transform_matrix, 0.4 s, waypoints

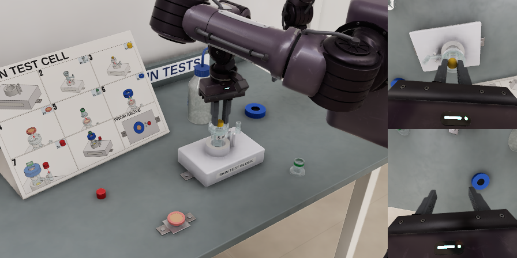R 392 -246 175, 0 1 -100, 100 5 0, 67. L 440 18 149, 0 1 -100, 48 87 0, 20. Base. Camera -165 915 844, 51 -66 -56, -78 -63 3
right matrix: -0.046 0.999 0.003 0.392 0.999 0.046 0.006 -0.246 0.006 0.003 -1.000 0.175; gripper: 0.067
left matrix: -0.875 0.485 -0.002 0.440 0.485 0.875 0.006 0.018 0.005 0.004 -1.000 0.149; gripper: 0.020
base: 0.000 0.000 0.000

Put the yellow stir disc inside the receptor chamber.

right matrix: -0.046 0.999 0.003 0.392 0.999 0.046 0.005 -0.245 0.005 0.003 -1.000 0.175
left matrix: -0.875 0.484 -0.002 0.441 0.484 0.875 0.005 0.020 0.004 0.004 -1.000 0.144; gripper: 0.018
